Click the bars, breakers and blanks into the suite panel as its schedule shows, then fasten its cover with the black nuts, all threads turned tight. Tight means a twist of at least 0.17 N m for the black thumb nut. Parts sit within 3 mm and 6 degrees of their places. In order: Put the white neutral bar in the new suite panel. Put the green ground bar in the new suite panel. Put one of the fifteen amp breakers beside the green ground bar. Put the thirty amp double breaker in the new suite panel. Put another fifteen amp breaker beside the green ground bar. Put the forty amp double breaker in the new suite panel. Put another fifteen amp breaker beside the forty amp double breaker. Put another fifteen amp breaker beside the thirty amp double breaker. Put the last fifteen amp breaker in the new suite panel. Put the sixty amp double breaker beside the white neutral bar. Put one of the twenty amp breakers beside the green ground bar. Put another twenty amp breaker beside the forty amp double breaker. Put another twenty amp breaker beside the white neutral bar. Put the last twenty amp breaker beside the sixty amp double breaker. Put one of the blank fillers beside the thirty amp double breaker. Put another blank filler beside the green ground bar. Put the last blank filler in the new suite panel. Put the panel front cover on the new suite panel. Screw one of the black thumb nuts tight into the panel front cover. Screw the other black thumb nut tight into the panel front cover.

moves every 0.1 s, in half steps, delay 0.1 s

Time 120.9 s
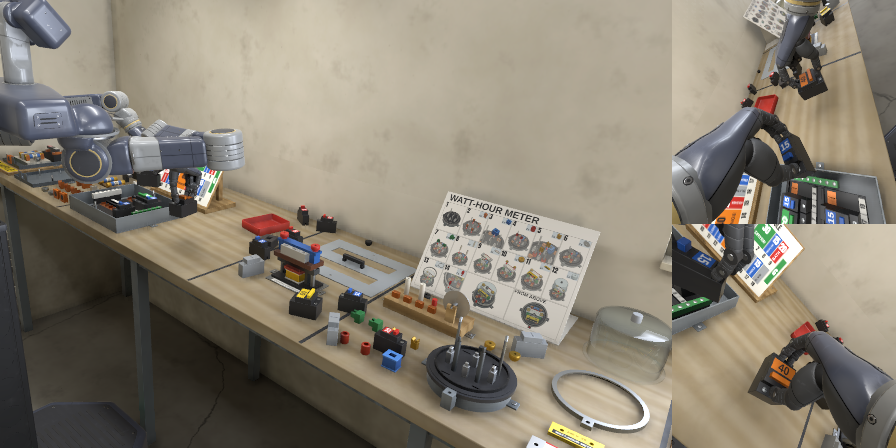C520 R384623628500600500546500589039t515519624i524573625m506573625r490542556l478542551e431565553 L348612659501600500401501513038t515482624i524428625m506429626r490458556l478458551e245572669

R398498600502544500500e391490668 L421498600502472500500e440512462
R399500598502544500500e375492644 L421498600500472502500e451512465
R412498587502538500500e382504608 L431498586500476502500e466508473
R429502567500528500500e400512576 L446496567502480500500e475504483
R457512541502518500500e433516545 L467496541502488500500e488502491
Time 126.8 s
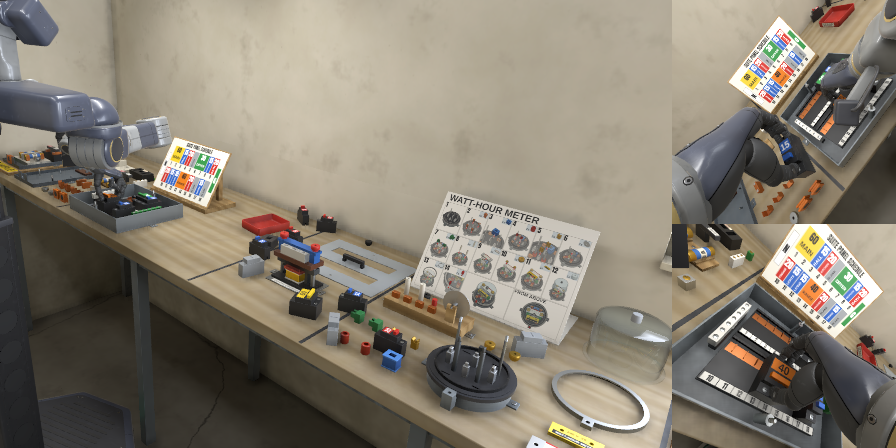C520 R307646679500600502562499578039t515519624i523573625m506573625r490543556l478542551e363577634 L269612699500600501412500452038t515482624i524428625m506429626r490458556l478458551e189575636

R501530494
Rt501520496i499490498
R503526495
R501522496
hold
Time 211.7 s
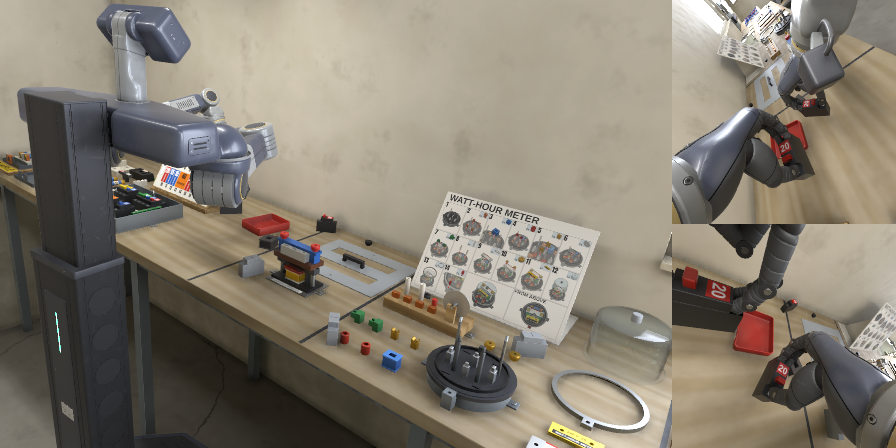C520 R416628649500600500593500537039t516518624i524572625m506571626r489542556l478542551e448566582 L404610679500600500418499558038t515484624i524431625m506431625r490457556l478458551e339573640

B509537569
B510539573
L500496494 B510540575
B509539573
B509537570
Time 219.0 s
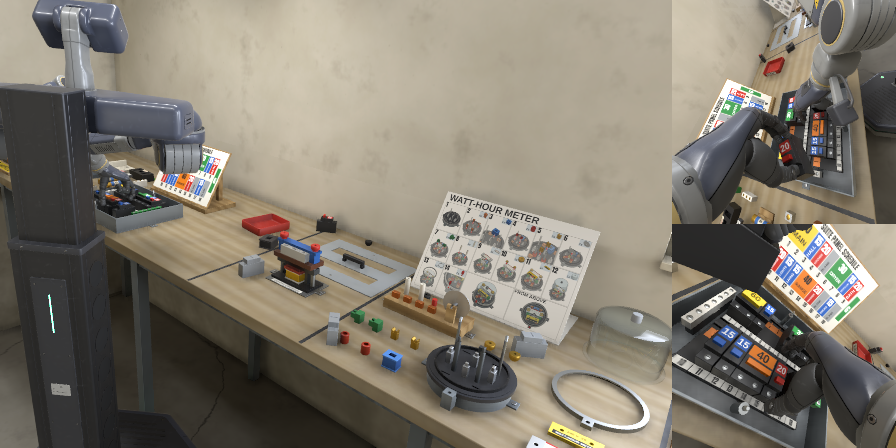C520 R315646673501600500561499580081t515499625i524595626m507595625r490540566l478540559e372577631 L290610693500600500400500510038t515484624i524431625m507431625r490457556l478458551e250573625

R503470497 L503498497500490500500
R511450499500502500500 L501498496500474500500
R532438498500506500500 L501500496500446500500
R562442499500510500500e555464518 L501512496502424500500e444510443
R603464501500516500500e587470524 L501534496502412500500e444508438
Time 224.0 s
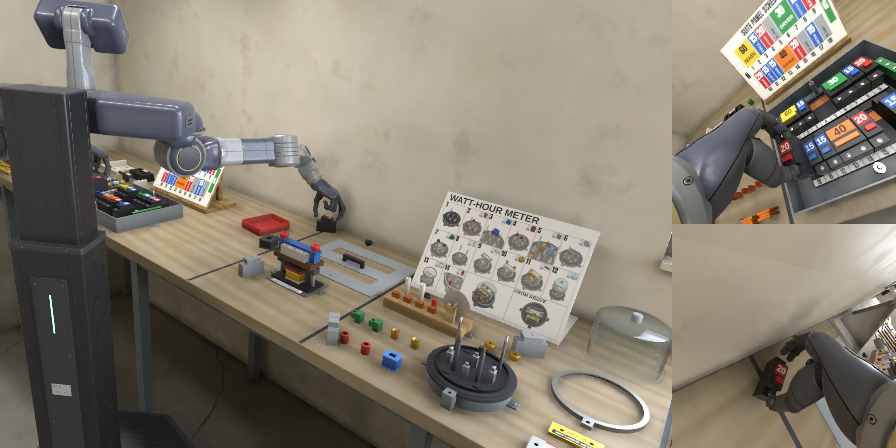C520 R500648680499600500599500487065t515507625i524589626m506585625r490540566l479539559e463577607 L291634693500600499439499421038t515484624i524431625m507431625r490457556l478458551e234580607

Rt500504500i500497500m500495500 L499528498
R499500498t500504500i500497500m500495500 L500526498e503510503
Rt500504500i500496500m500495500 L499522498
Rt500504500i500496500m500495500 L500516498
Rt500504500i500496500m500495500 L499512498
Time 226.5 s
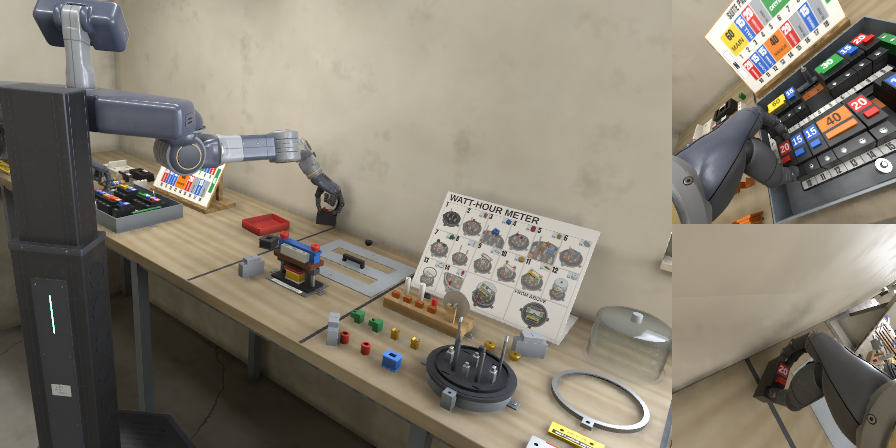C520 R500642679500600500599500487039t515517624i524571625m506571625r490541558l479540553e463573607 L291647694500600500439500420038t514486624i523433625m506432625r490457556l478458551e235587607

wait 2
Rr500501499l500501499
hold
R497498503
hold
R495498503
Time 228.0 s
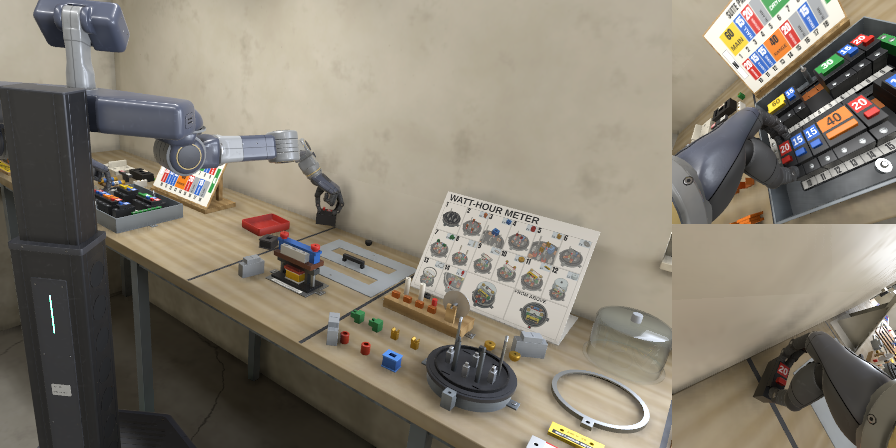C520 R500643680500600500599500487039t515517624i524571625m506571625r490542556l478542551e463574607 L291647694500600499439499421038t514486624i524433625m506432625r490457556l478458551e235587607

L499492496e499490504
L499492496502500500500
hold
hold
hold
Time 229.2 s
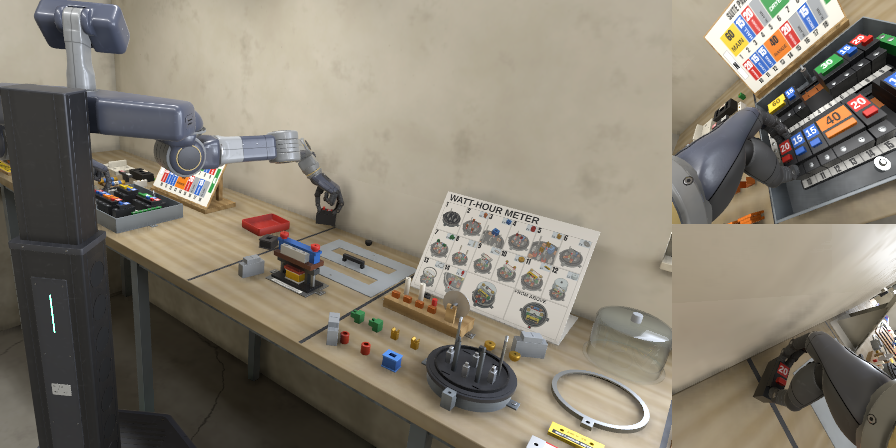C520 R500643680500600500599500487039t515517624i524571625m506571625r490542556l478542551e463574606 L291646693500600500439500421038t514485624i524431626m506431625r490457556l478458551e234586607

R481478493500496500500 Lt500502500i500498500m500498500
R459474492500492500500 Lt500503500i500497500m500497500
R421470486500486500500 L499480496t500504500i500496500m500496500
R381468482500478500500e512466476 L501458496t500508500i500487500m500488500r500502503l500501503
R359470479500472500500e503460488 L508432484t501514500i500481500m500481500r500503504
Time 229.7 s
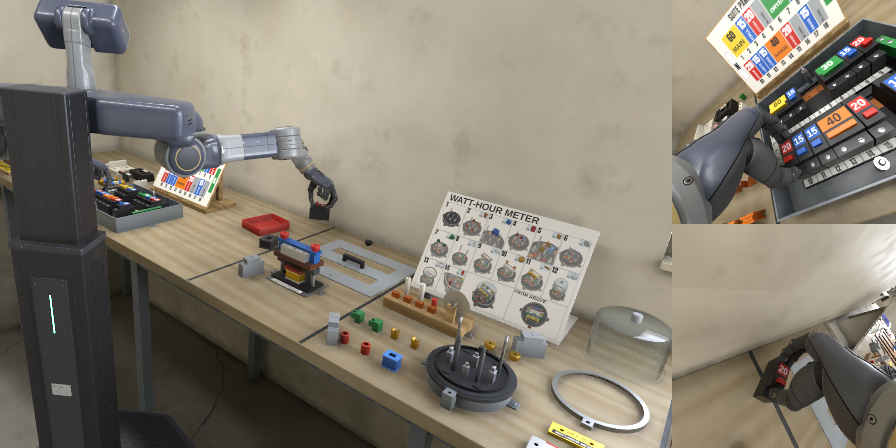C520 R491637679500600500600500493039t515517624i524571625m506571625r490542556l478542551e466570603 L290644693500600500439500421046t514488625i524427626m506427626r490457556l478458551e234585607

R350470480500470500500e493466502 L521414466t501513500i500482500m500482500r500502506l501502506
R345472485498470501500e485478517 L540424440t501506499i500489499m500489499r500500504l500501504
R345470492500470502500e475480533 L556448419r500500503l500500503
R347478500500470502500e465488547 L554476417500500500500t500499500r500500502l500500502
R347486509500470502500e454494559 L547492427r500500502
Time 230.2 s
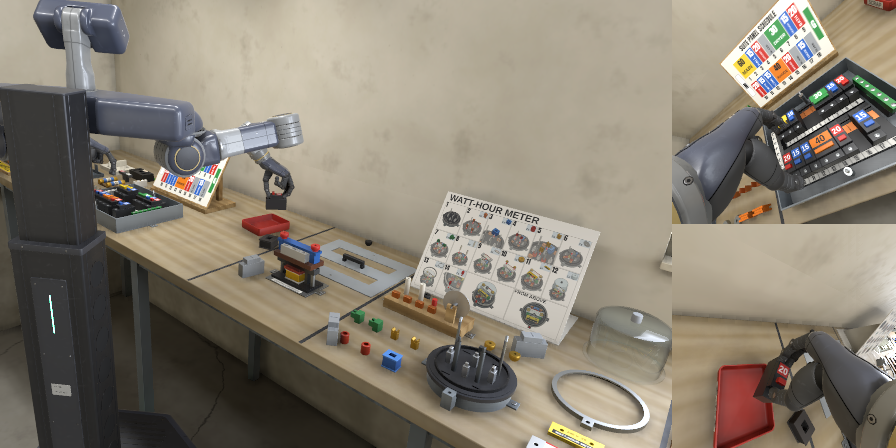C520 R451629675500600500598500520039t515517624i524571625m506571625r490542556l478542551e464561603 L299626681499600500439500421080t515501624i524406625m507406625r490459563l478460557e231573602

R349492519500470502500e442500568 L533498451r500500502
R349496526500470500500e430508573 L518500471r500500502l501500501
R349498534500470500500e417512574 L507500487
R352498539500470500500e408512569
R354498547500468502500e399514563 Ll500501501
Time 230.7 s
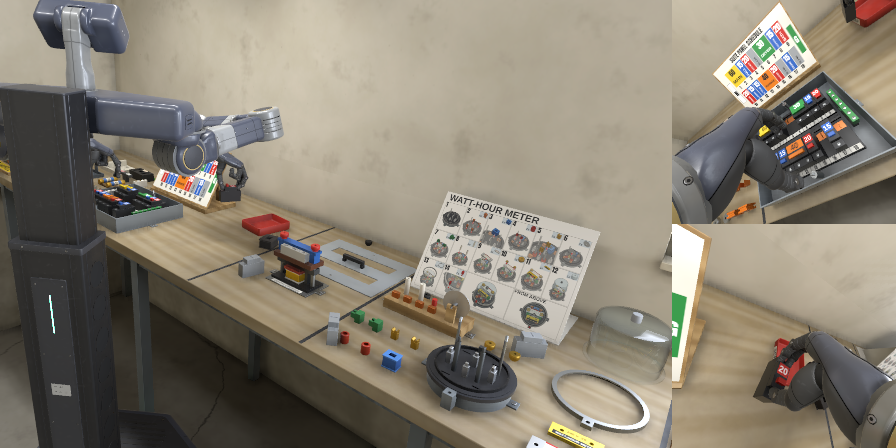C520 R409628681500600500588500547039t515517624i524571625m506571625r490542556l478542551e446561622 L307625670499600500439500421080t515501624i524405625m507406625r490460566l479460559e230570600

R354500554500470502500e389516556
R358500557500470500500e383518547
R363498560502470500500e380516535
R385498553502476500500e391512522
R411498543502482500500
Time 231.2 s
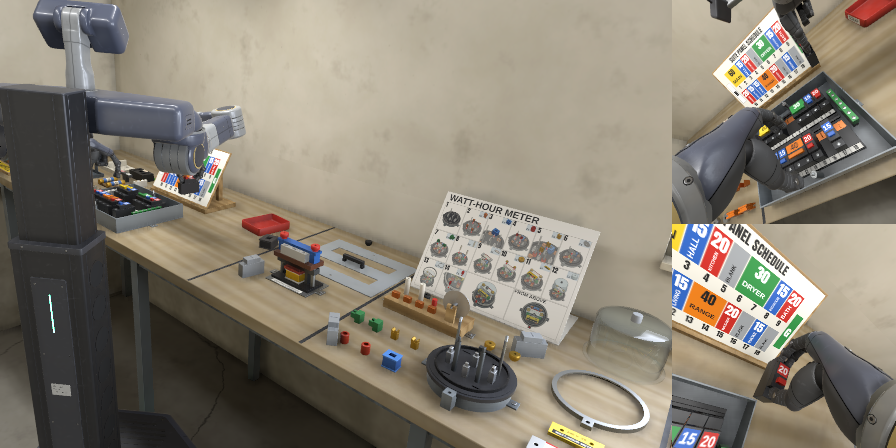C520 R369628696500600499571500570039t515517624i524571625m506571625r490542556l478542551e416565636 L306625670500600500439500421080t515501624i524405625m507406625r490460566l479461560e230570600

R444496527501488502500
R474498514501492502500
R494498507
hold
hold
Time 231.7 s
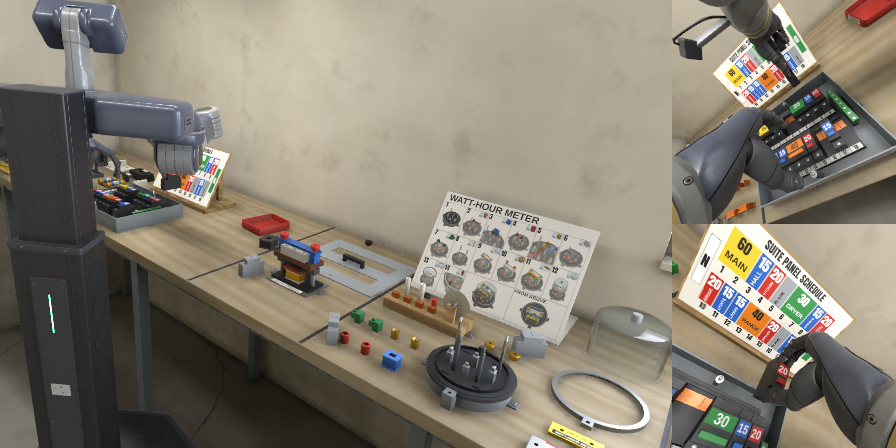C520 R354628703500600499563501577039t515517624i524571625m506571625r490542556l478542551e402567637 L306625670500600500439500421080t515501624i524405625m507406625r490460566l479461560e230570600

hold
hold
hold
R505496495
R508498494 L505498497
R507498496
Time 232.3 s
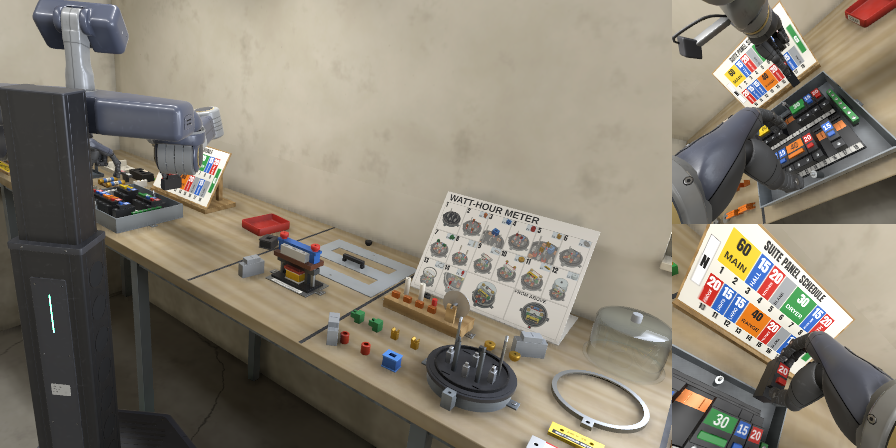C520 R355628703500600499563500577039t515517624i524571625m506571625r490542556l478542551e402567637 L306625670500600500439500421080t515501624i524405625m507406625r490460566l479461560e230570600

hold
hold
hold
B500504500
B498515500
B497530500
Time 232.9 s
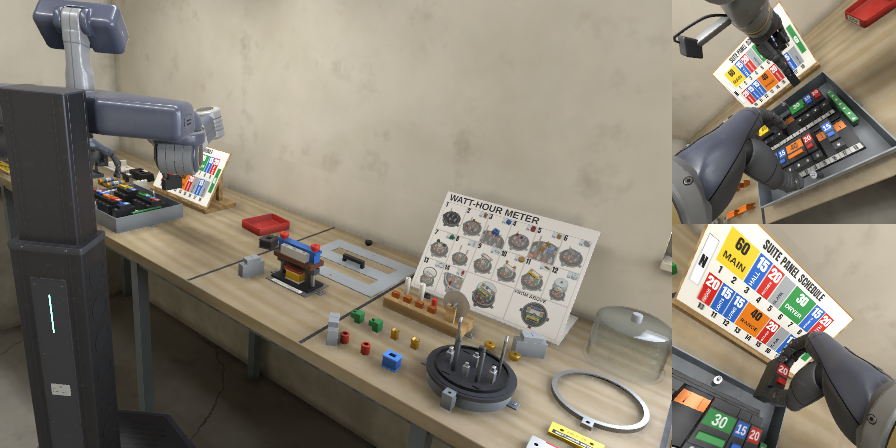C520 R355628703500600499563501577039t515517624i524571625m506571625r490542556l478542551e402567637 L306625670499600500439500421080t515501624i524405625m507406625r490460566l479461560e229570600

B495542501
B495549501
B495550501
B495545501
B496536500
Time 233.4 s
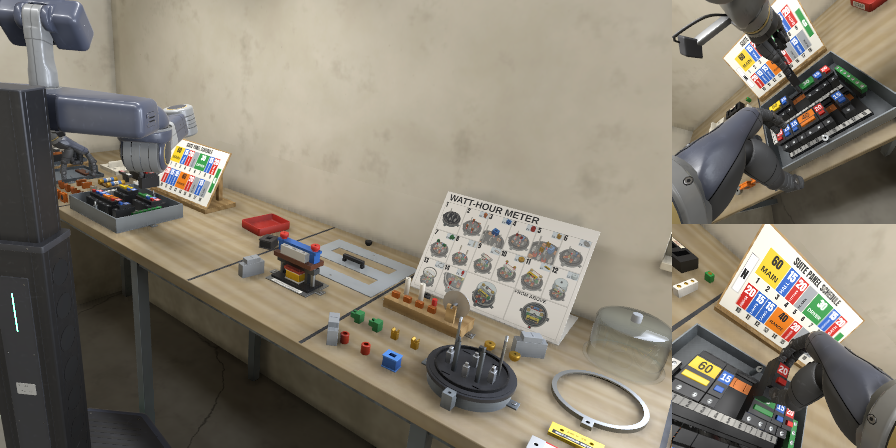C520 R331628701500600499563500578039t515517624i524571625m506571625r490542556l478542551e380567636 L283625668500600500439500420080t515501624i524405625m507406625r490460566l479461560e207570598

B497523500
Rt503521496m500490496r499501500
hold
hold
hold
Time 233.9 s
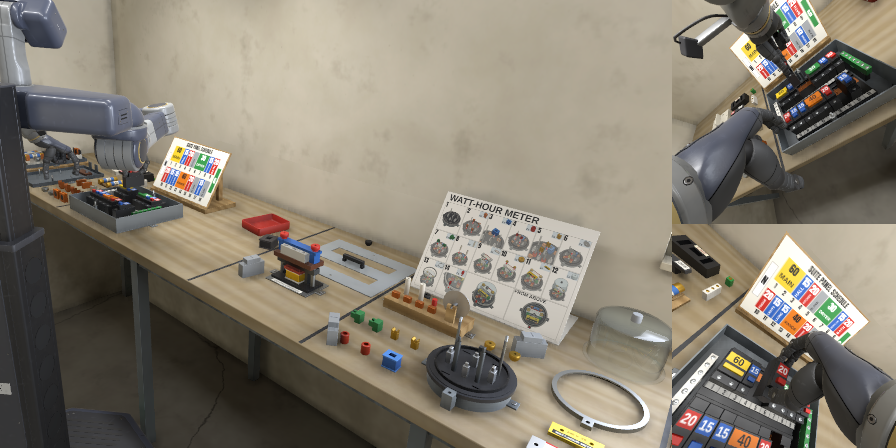C520 R321628701500600499563500578039t516517624i524571625m506571624r490543556l478542551e370567635 L273625668500600500439500420080t515501624i524405625m507406625r490460566l479461560e197569598

hold
hold
hold
hold
Rt500521496
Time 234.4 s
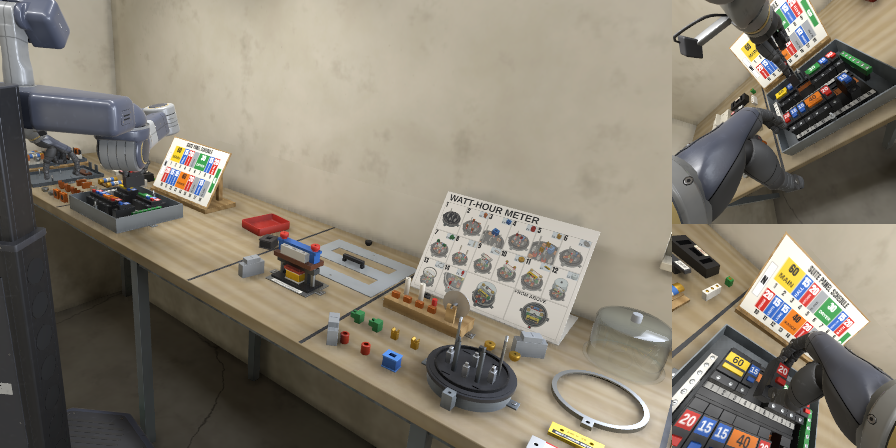C520 R321628701500600499563500578039t517517624i524571625m506571624r490543556l478542551e369567635 L272625668500600500439500420080t515501624i524405625m507406625r490460566l479461560e196570597

hold
hold
hold
hold
hold
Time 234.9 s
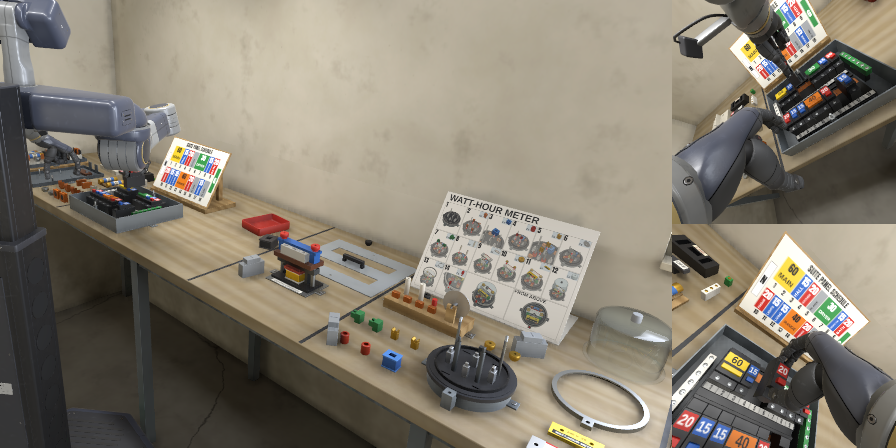C520 R321628701500600499563501578039t516517624i524571625m506571624r490543556l478542551e369567635 L273625668500600500439500421080t515501624i524405625m507406625r490460566l479461560e196570598

hold
R502500499
R500504500501498502500
R500512500
R502518499
R503526497
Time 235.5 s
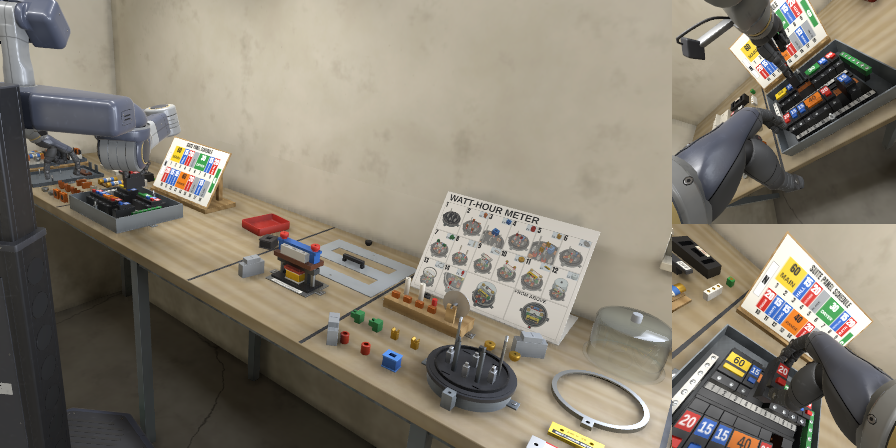C520 R321629701499600500562501578039t516517624i524571625m506571624r490543556l478542551e370568635 L273625668500600500439500421080t515501624i524405625m507406625r490460566l479461560e196570598

R501532496
R500536498
R502538499
R503538497
R501536496e492514500
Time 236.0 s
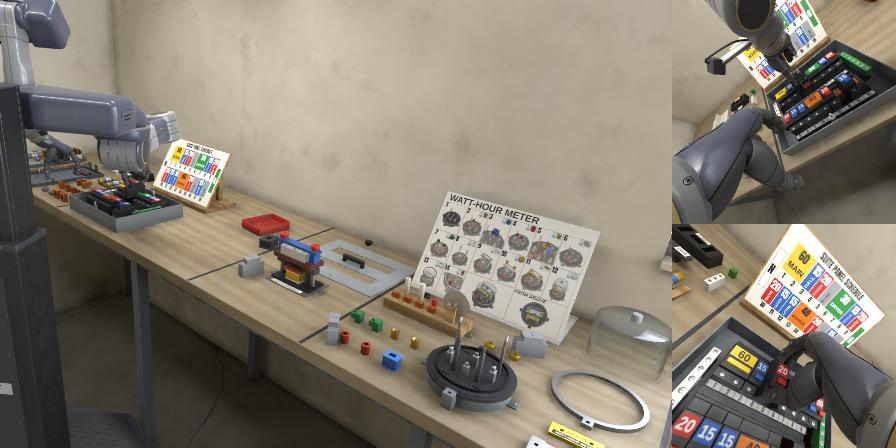C520 R321639701499600500562501578039t516517624i524571625m506571624r490543556l478542551e369573636 L273625668500600500439500420080t515501624i524405625m507406625r490460566l479461560e196570598

R502528499
R502520499
R501516496
R501518496
R501524496
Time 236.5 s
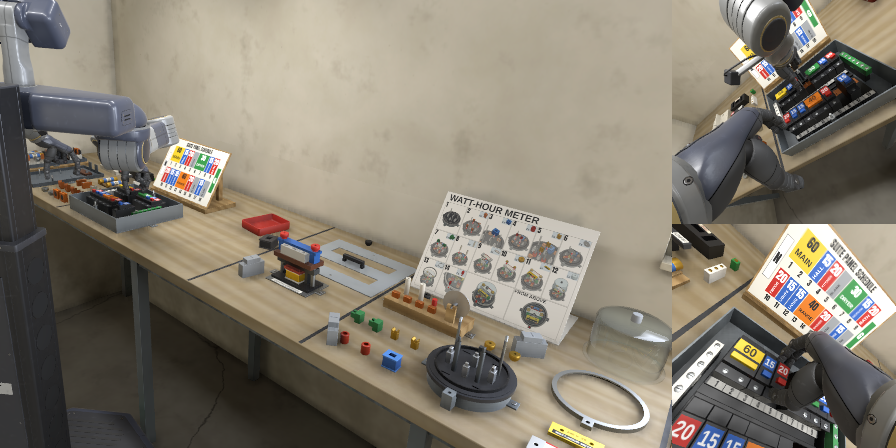C520 R321645701499600500563500578039t516517624i524570625m506570624r490543556l478542551e368576635 L273625668500600500439500420080t515501624i524405625m507406625r490460566l479461560e196570598

R501530496
R501534496i499490498m500493499
R501536496
R501536494498498500500
hold
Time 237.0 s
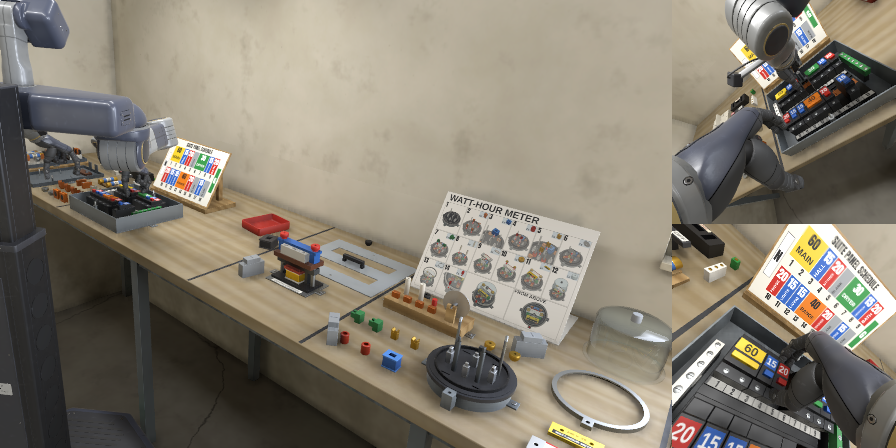C520 R321647702498600501563500578039t515516624i523570625m506570624r490543556l478542551e367578635 L273625667500600500439500421080t515501624i524405625m507406625r490460566l479461560e197570598

hold
hold
R501520494
R500506494
R499498496
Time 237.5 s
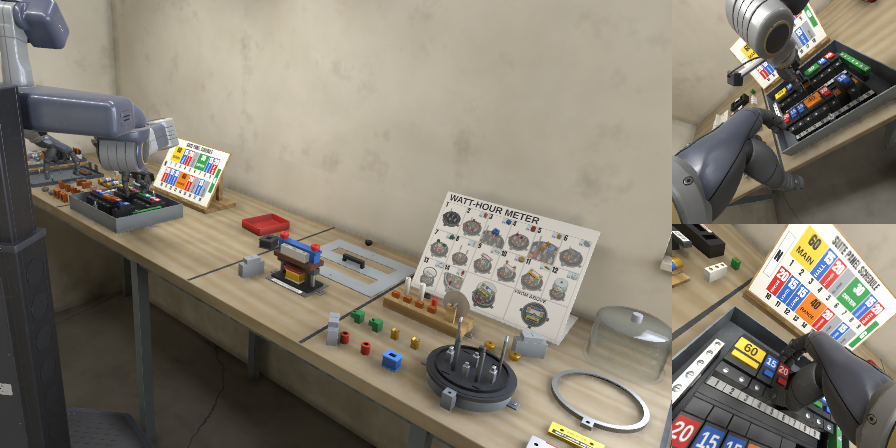C520 R321647702498600501562501578039t515517624i523570625m506570624r490543556l478542551e368578635 L273625668500600500439500420080t515501624i524405625m507406625r490460566l479461560e197570598

R500492494
R501490494
R501492496
Ri499488497m499491497
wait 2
R503498497
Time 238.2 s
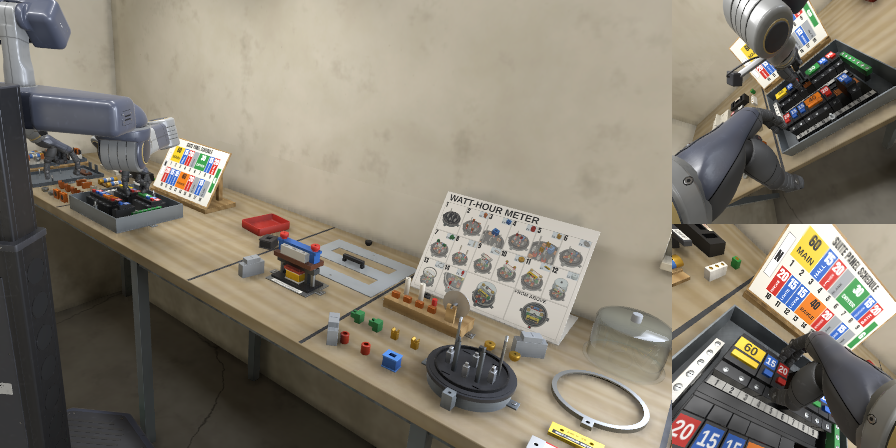C520 R321646701499600500562501578039t515517624i524571625m506571625r490543556l478542551e368577635 L273625668500600500439500420080t515501624i524405625m507406625r490460566l479461560e196570598

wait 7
Rt500515497i499492498m500494498
R501496496t500504500i500498500m500498500
R499494498t500499500i500501500m500501500
Rt500498500i500502500m500502500
Rt500497500i500503500m500503500
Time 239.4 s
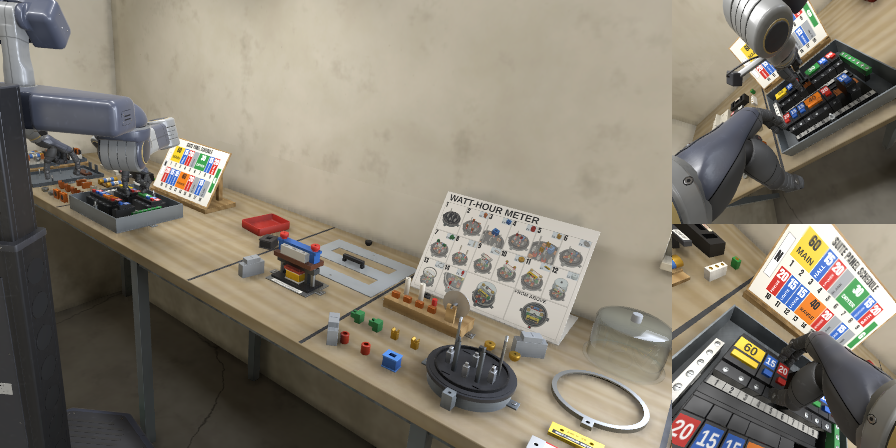C520 R321646701499600500562501578041t515516625i524572626m506572625r490543556l478542551e368577635 L273625668500600500439500420080t515501624i524405625m507406625r490460566l479461560e196570598

Rt500496500i500505500m500505500
R503498497t500489500i500514500m500513500r500500503l500499501
Rt500484500i500519500m500519500r500499504l501498505
Rt500488500r500498507l500498504
Rr500499504l501498506
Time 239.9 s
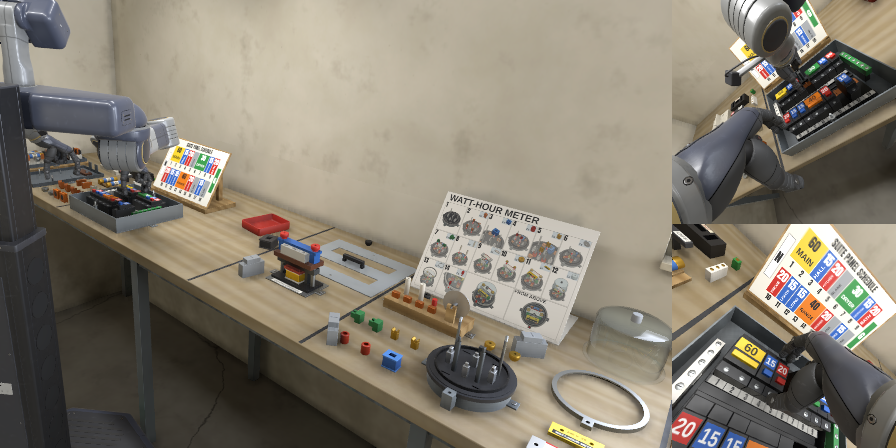C520 R321646701499600500562501578067t515505625i524587626m506586625r490543558l478541552e368577635 L273625668500600500439500420080t515501624i524405625m507406625r490460566l479461560e196570598

Rr500500503
Rr500500502l501500504
Rr500500502
hold
Rt500501500r500499501
R501490496
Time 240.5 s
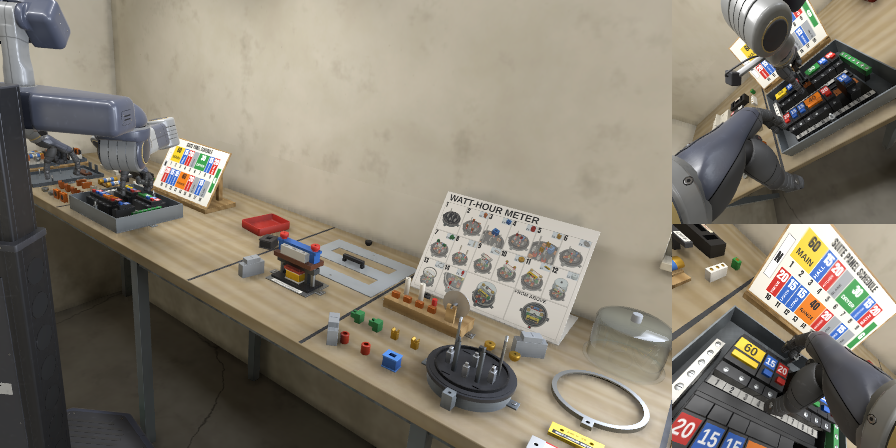C520 R321646701499600500562501578081t515499625i524594626m506594625r490542565l479539560e368577635 L273625668500600500439500420080t515501624i524405625m507406625r490460566l479461560e196570598

R503478497r500499501
R505466497
R512460493500498500500
R536458480500492500500
R568458468500484500500e594462489 L505498497
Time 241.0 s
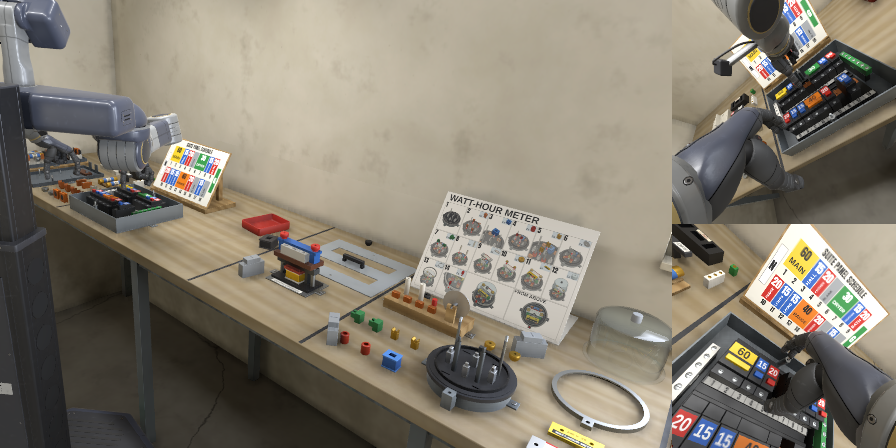C520 R323638700499600500561501579080t515500625i524594626m506594625r490540566l479539560e371574636 L273625668500600500439500420080t515501624i524405625m507406625r490460566l479461560e196570598

R605458450500478500500e633458472 L516498496500498500500
R630458436500472500500e658458447 L537498491500496500500
R641458431500468502500e665462420 L578498485500494500500
R644458429498466501500e654466397 L617498480500490500500
R642460429498466500500e641476375 L642500478501486502500
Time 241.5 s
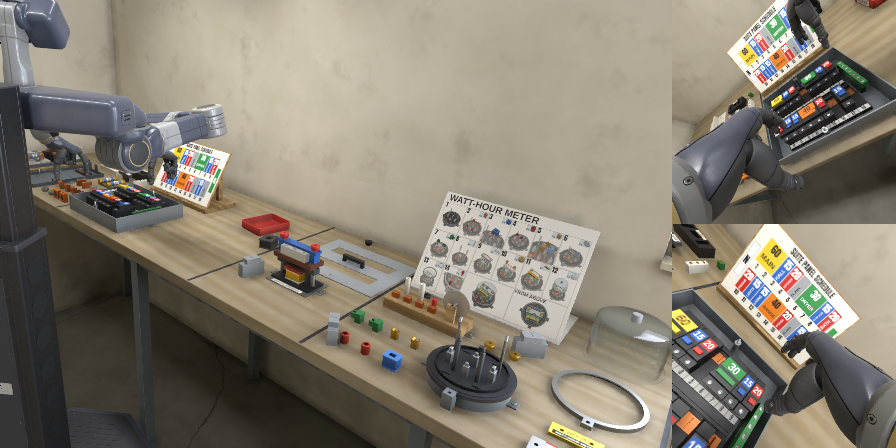C520 R354627685499600500540500592080t515500625i524594626m506594625r490540566l479539560e407563624 L285625666500600499442500418080t515501624i524405625m507406625r490460566l479461560e200568604

R642464429500468500500e624510360 L652500477502484500500
R641472431500468500500 L657500476500484498500
R641482431498468500500 L657502474500484498500
R642492429498468500500e556522335 L658502472500484498500e662506576
R642496429500468500500e534528342 L655502473500484500500e674500553
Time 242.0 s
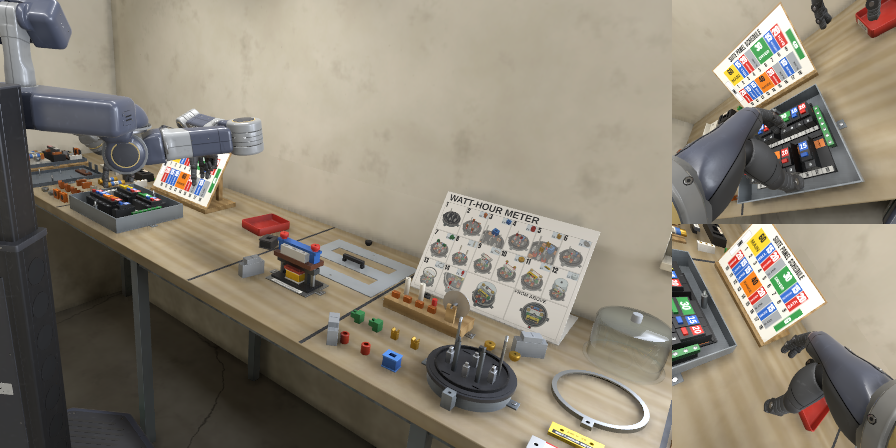C520 R392620667499600500510501600080t515500625i524594626m506594625r490540566l479539560e440564584 L327626660500600500455500411080t515501624i524405625m507406625r490460566l479461560e231566632

R641498431500468498500e513538359 L655502473500484500500e674504532
R641500431500468498500e500548385 L656502472502486499500e671510508
R640500430500466498500e492552409 L650502472502486499500e664512488
R638500430500466498500e489548437 L639502473500486498500e654516471
R638498430499466498500e490540465 L615502478500490498500e623510463
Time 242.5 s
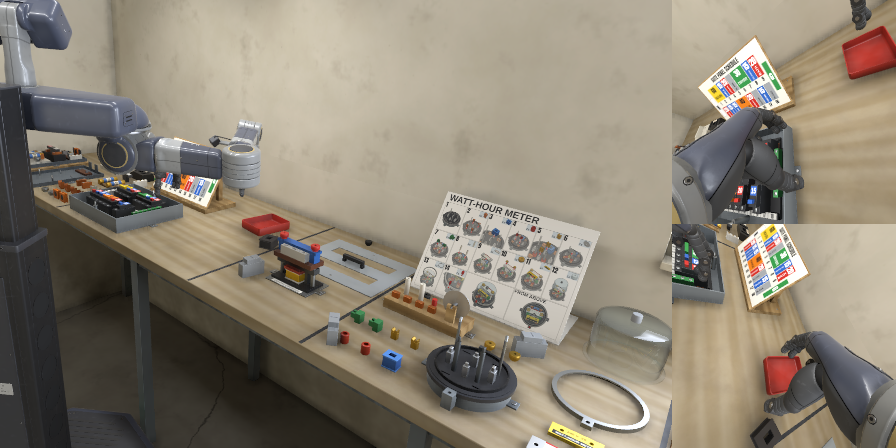C520 R432620648499600500480500598080t515500625i524594626m506594625r490540566l479539560e443575548 L369627654499600500469500405080t515501624i524405625m507406625r490460566l479461560e278567639

R636498429499466498500e496528491 L587502483500492498500
R631498432500466498500e503512513 L552500491
R623498438500468498500e507496529 L522500493
R602498449499474498500 L505498497
R576498460499480498500
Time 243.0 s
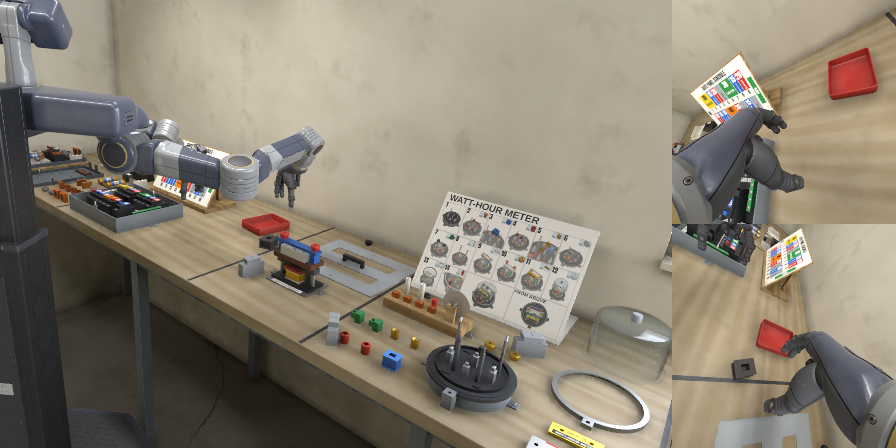C520 R468620631499600501452499588080t515500625i524594626m506594625r490540566l479539560e442581545 L386627651500600500474500404080t515501624i524405625m507406625r490460566l479461560e300569631

R546498474499488498500 L498498500
R522498487
R508498494500498498500
hold
hold
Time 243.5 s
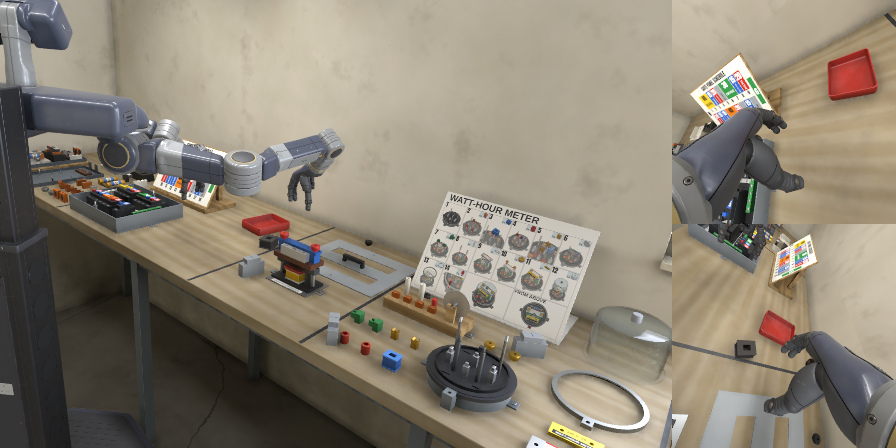C520 R477620626500600501445499583080t515500625i524594626m506594625r490540566l479539560e443580550 L386627651500600500474500404080t515501624i524405625m507406625r490460566l479461560e300569631

L497498497500498500500
hold
L499498498
R494498499
R492498498
hold
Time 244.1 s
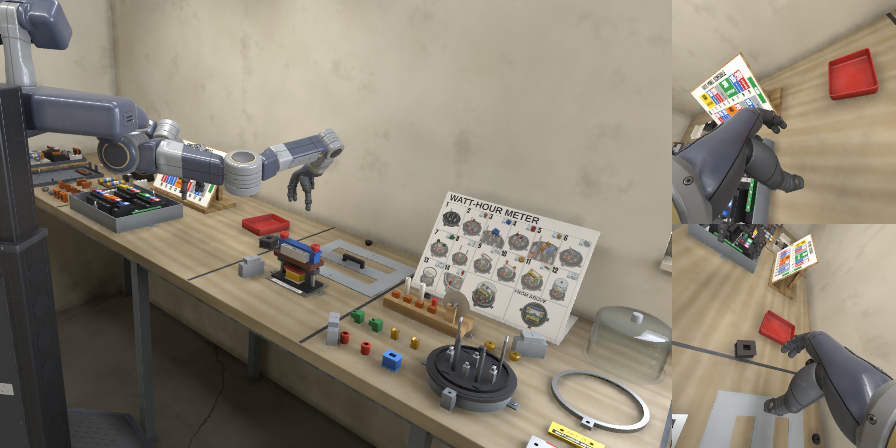C520 R477620626500600501445499583080t515500625i524594626m506594625r490540566l479539560e443580550 L386627651500600500474500403080t515501624i524405625m507406625r490460566l479461560e300569631

hold
hold
B500500496
B500498487
B499497474
B499495461
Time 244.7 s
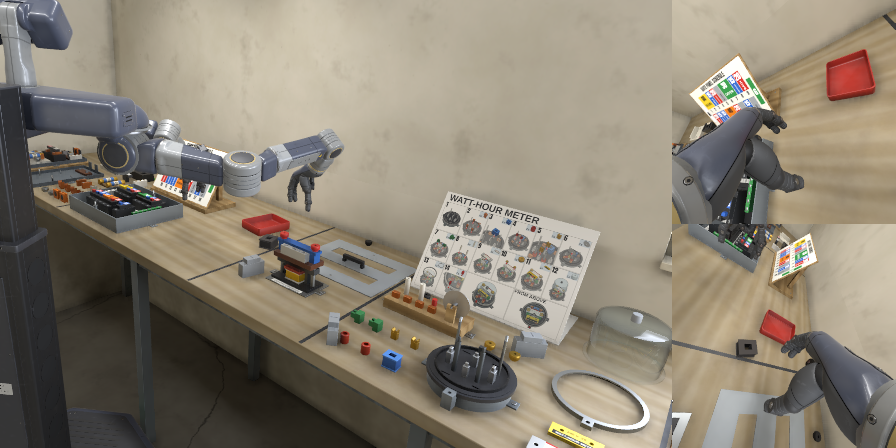C520 R478620624500600500446500584080t515500625i524594626m506594625r490540566l479539560e444580548 L388627650500600500473500404080t515501624i524405625m507406625r490460566l479461560e302569631

B498494450
R499498496500500500500 B498492441
B498492434
B498491428
B497491425
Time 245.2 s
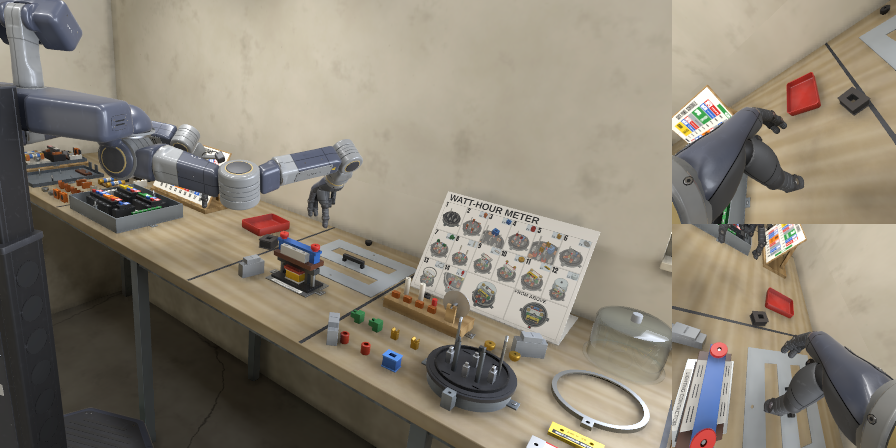C520 R494620588500600500464500593080t515500625i524594626m506594625r490540566l479539560e446580521 L412627632500600500454500411080t515501624i524405625m507406625r490460566l479461560e323569631

B497491425
B497491428
B498491432
B498492439
B498494448
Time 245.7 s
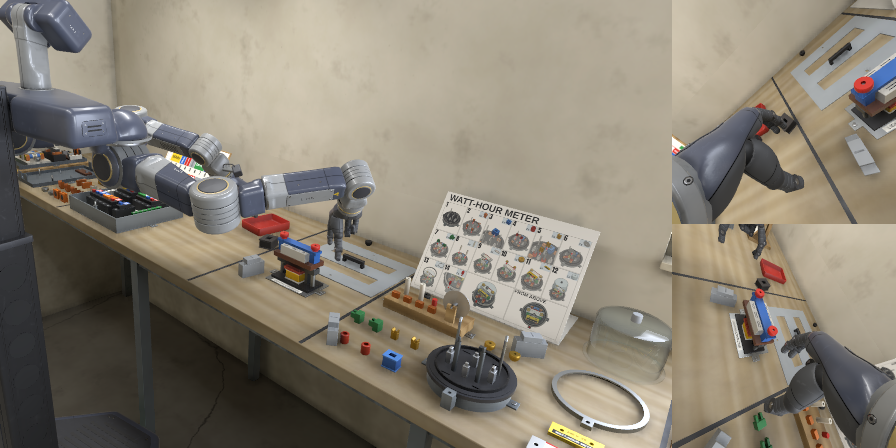C520 R505620535500600500491500600080t515500625i524594626m506594625r490540566l479539560e439580484 L437627600500600500432500427080t515501624i524405625m507406625r490460566l479461560e352569624

B499495458
B500496470
B500498483
hold
hold
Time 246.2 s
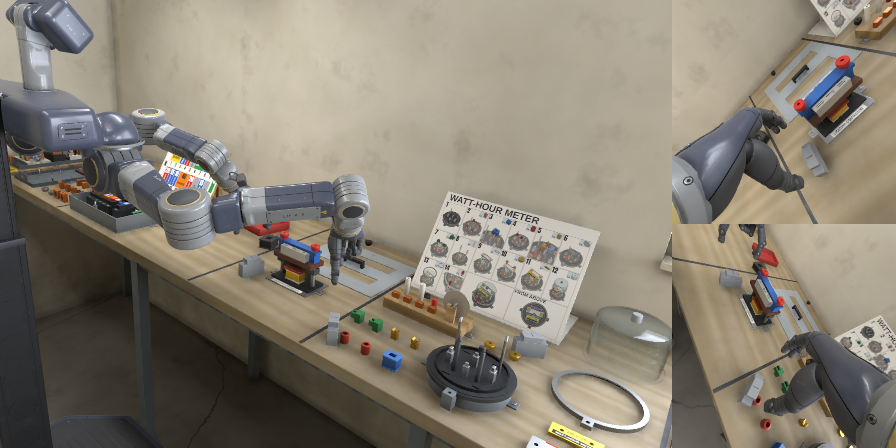C520 R504620508500600501505499600080t515500625i524594626m506594625r490540566l479539560e432580467 L447627582500600500422500437080t515501624i524405625m507406625r490460566l479461560e365569617

hold
R496498499
hold
hold
hold
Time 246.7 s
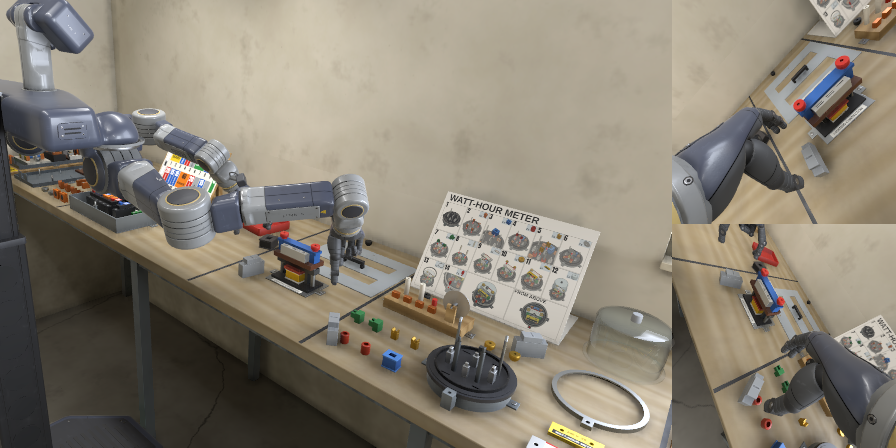C520 R504620508500600500505500600080t515500625i524594626m506594625r490540566l479539560e432580467 L447627582500600500422500437080t515501624i524405625m507406625r490460566l479461560e365569617

hold
R496512499 L496518501
R496532499 L494538499
R497554497 L494544499
R499566498 L496538499
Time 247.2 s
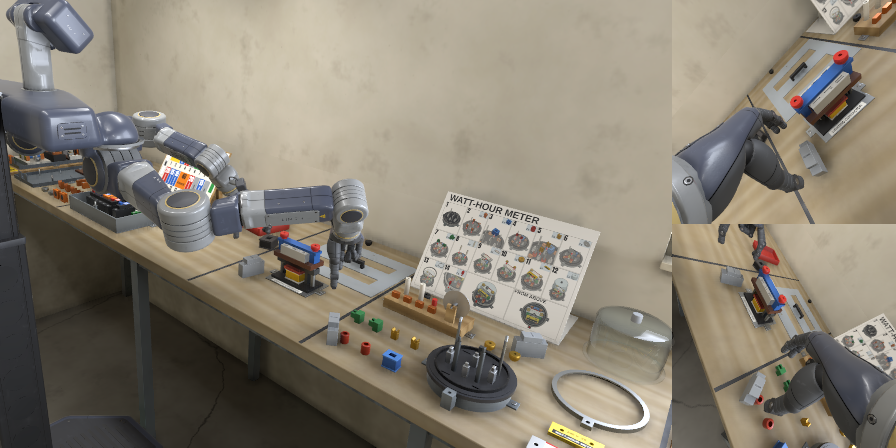C520 R504623508500600500505500600080t515500625i524594626m506594625r490540566l479539560e432582467 L446631582500600500422500437080t515501624i524405625m507406625r490460566l479461560e365572617

R496560499e499526504 L496522499
R496540501 L496508499
R496518499
R496506499 L496498501
hold
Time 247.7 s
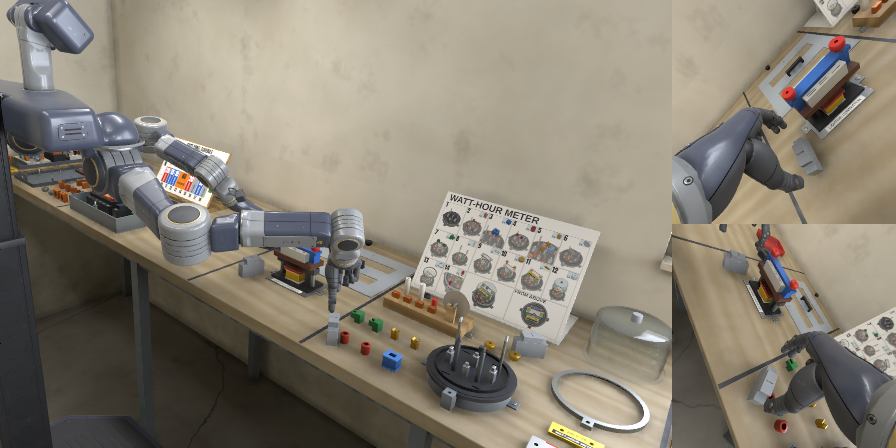C520 R504637508500600500505500600080t515500625i524594626m506594625r490540566l479539560e431588467 L446637582500600500422500437080t515501624i524405625m507406625r490460566l479461560e365575617

R498498501
hold
hold
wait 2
L496498501
L493498502
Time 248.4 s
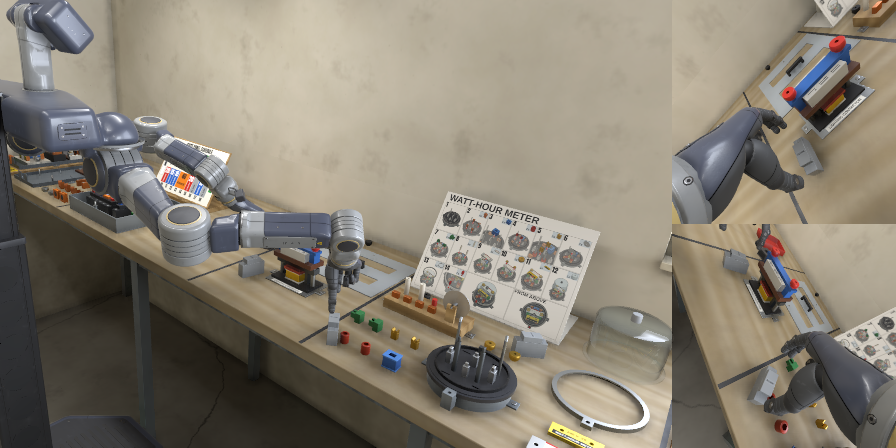C520 R504637508500600500505500600080t515500625i524594626m506594625r490540566l479539560e431588467 L446637582500600500422500437080t515501624i524405625m507406625r490460566l479461560e365575617

hold
hold
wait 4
R501504496t500504500i500496500m500495500 L500504498t500495500i500506500m500505500
R505514495498500500500 L505514497e508502485
R505528495t500504500m500495500 L505530495500498500500i500506500m500505500
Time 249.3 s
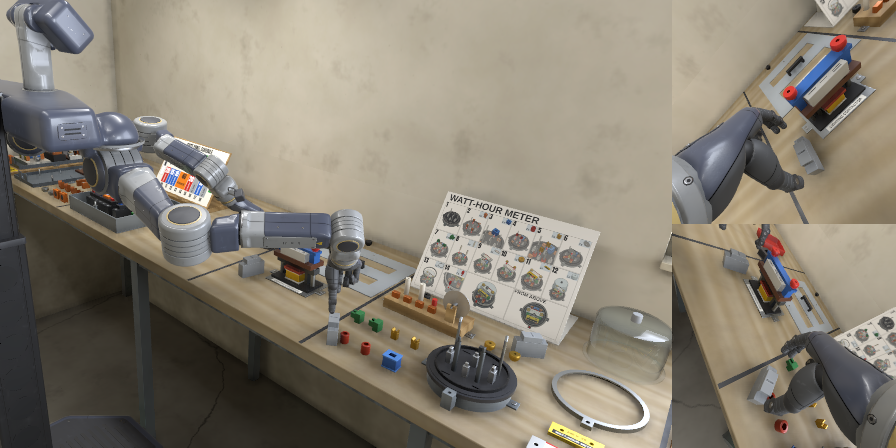C520 R505638507500600500505500600078t515500625i524593626m506593625r490540566l479539560e432589468 L446637582500600500422500437078t515500624i524407625m507407625r490460566l479461560e365575617

R503540497t500504500i500496500m500495500 L503540497t500496500i500506500m500505500
R500542498t500504500m500495500 L499542498t500496500i500506500m500505500
R498536500t500504500i500496500m500495500 L498538500t500496500i500506500m500505500
R496524499t500504500i500496500m500495500 L496526501t500496500i500505500m500505500
R496514499t500504500i500496500m500495500 L496514501t500496500i500506500m500505500
